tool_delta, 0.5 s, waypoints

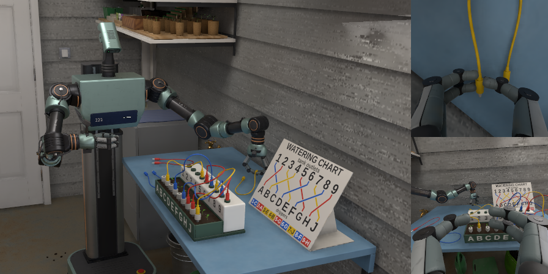R -319 556 1844, 93 0 37, 37 0 -93, 28, tips 0 -23 130, 12 22 130, -12 22 130. L 249 802 2150, 0 100 -2, -94 1 33, 6, tips 0 13 129, 12 -9 130, -12 -11 130. Base. Camera 842, 1 28 96, 100 -2 0

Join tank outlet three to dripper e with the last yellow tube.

R500500500500500500501t500500500i500501500m500501500 L562467317519539505494t500488493i500510494m500511494 B500500500
